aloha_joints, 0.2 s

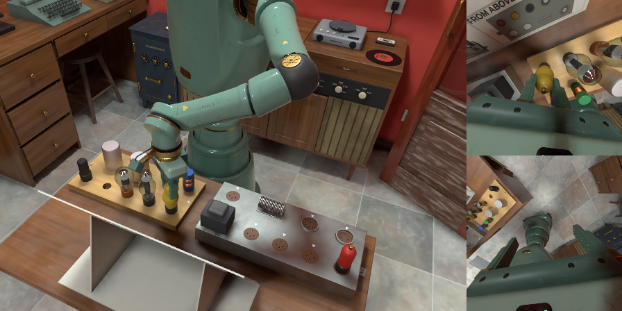R joints 134 41 -97 104 -102 126 -160, 398 -185 464, 0 0 -100, 0 -100 0, 110. L joints 84 62 -104 102 103 -80 57, 438 344 86, 0 -1 -100, -14 -99 1, 31. Torso joints 369. Base. Camera 761 914 768, -51 -55 -66, -76 65 6
[1.474, 1.081, -1.813, 1.775, 1.791, -1.397, 0.996, 0.28, 2.345, 0.724, -1.694, 1.822, -1.772, 2.199, -2.795, 1.00, 0.369, 0.000, 0.000, 0.000]

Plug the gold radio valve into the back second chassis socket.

[1.532, 1.114, -1.798, 1.819, 1.853, -1.473, 1.021, 0.21, 2.345, 0.725, -1.693, 1.823, -1.772, 2.199, -2.795, 1.00, 0.369, 0.000, 0.000, 0.000]
